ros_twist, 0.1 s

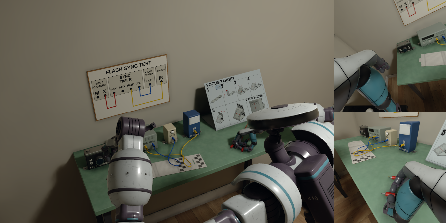R 497 -326 -5, -13 54 -83, 98 22 -1, 0, tips 27 44 130, 28 71 131, 8 54 86. L 590 425 326, 0 0 -100, -100 0 0, 119, tips 22 14 152, 30 -130 154, 6 -130 154. Base. Camera -294 1024 1162, 62 -61 -50, -72 -69 -6

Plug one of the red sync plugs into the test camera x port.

right_twist: {linear: {x: 0.000, y: 0.000, z: 0.000}, angular: {x: 0.00, y: 0.00, z: 0.00}}
right_gripper: {position: 0.008}
right_thumb: {thumb_x: -0.003, thumb_y: -0.040, thumb_z: 0.012}
right_index: {index_x: -0.002, index_y: 0.038, index_z: 0.013}
right_middle: {middle_x: 0.000, middle_y: -0.002, middle_z: -0.013}
left_twist: {linear: {x: 0.000, y: 0.000, z: 0.000}, angular: {x: 0.00, y: 0.00, z: 0.00}}
left_gripper: {position: 0.119}
left_thumb: {thumb_x: 0.000, thumb_y: 0.000, thumb_z: 0.000}
left_index: {index_x: 0.000, index_y: 0.000, index_z: 0.000}
left_middle: {middle_x: 0.000, middle_y: 0.000, middle_z: 0.000}
cmd_vel: {linear: {x: 0.000, y: 0.000}, angular: {z: 0.00}}
